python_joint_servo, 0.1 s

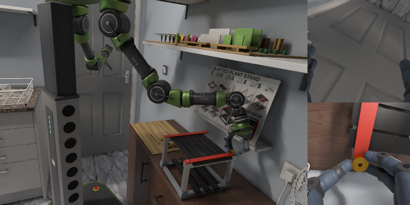R joints 59 35 64 -22 -71 -140, 383 -773 1009, 1 9 -100, 12 99 9, 17, tips 0 -17 144, 12 17 146, -12 17 146. L joints 41 36 76 -30 -114 -46, 532 684 1111, 33 34 -88, -94 6 -33, 126, tips 0 75 145, 12 -74 147, -12 -74 147. Torso joints 771. Base. Camera -440 -1066 1471, 66 68 -32, 73 -67 8
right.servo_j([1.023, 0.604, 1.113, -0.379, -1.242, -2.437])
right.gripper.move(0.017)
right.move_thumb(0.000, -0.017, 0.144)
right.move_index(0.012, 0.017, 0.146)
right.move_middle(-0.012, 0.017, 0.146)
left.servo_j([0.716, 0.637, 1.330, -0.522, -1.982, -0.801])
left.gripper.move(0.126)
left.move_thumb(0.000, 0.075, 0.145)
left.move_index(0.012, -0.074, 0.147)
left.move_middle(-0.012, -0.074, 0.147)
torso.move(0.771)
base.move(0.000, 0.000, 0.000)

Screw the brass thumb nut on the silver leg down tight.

right.servo_j([0.993, 0.703, 0.941, -0.597, -1.503, -1.800])
right.gripper.move(0.002)
right.move_thumb(0.000, -0.007, 0.140)
right.move_index(0.012, 0.009, 0.143)
right.move_middle(-0.012, 0.009, 0.143)
left.servo_j([0.716, 0.636, 1.332, -0.522, -1.982, -0.801])
